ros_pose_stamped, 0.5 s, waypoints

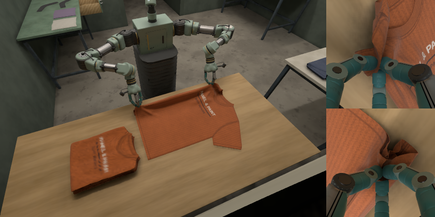R 518 -290 78, 50 0 -87, -87 0 -50, 2, tips 0 -5 147, 8 7 146, -9 8 146. L 518 277 79, 50 0 -87, 87 0 50, 3, tips 0 6 147, 9 -7 146, -9 -7 146. Base. Camera 1200 -348 893, -58 20 -79, 35 93 -2
right_pose: {position: {x: 0.5177, y: -0.2896, z: 0.0782}, orientation: {x: -0.683, y: 0.683, z: -0.182, w: 0.182}}
right_gripper: {position: 0.0021}
right_thumb: {thumb_x: 0.0000, thumb_y: -0.0048, thumb_z: 0.1472}
right_index: {index_x: 0.0079, index_y: 0.0065, index_z: 0.1464}
right_middle: {middle_x: -0.0092, middle_y: 0.0078, middle_z: 0.1465}
left_pose: {position: {x: 0.5177, y: 0.2766, z: 0.0787}, orientation: {x: 0.684, y: 0.682, z: 0.182, w: 0.183}}
left_gripper: {position: 0.0033}
left_thumb: {thumb_x: 0.0000, thumb_y: 0.0057, thumb_z: 0.1466}
left_index: {index_x: 0.0092, index_y: -0.0074, index_z: 0.1462}
left_middle: {middle_x: -0.0087, middle_y: -0.0074, middle_z: 0.1456}
base: {forward: 0.0000, left: 0.0000, turn_left: 0.000}

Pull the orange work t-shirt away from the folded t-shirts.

right_pose: {position: {x: 0.4934, y: -0.2894, z: 0.0568}, orientation: {x: -0.684, y: 0.683, z: -0.181, w: 0.181}}
right_gripper: {position: 0.0387}
right_thumb: {thumb_x: 0.0000, thumb_y: 0.0256, thumb_z: 0.1247}
right_index: {index_x: -0.0247, index_y: -0.0143, index_z: 0.1155}
right_middle: {middle_x: 0.0249, middle_y: -0.0138, middle_z: 0.1155}
left_pose: {position: {x: 0.4935, y: 0.2768, z: 0.0571}, orientation: {x: 0.684, y: 0.682, z: 0.182, w: 0.183}}
left_gripper: {position: 0.0353}
left_thumb: {thumb_x: 0.0000, thumb_y: -0.0235, thumb_z: 0.1250}
left_index: {index_x: -0.0237, index_y: 0.0136, index_z: 0.1162}
left_middle: {middle_x: 0.0228, middle_y: 0.0125, middle_z: 0.1164}
base: {forward: 0.0001, left: 0.0000, turn_left: 0.000}
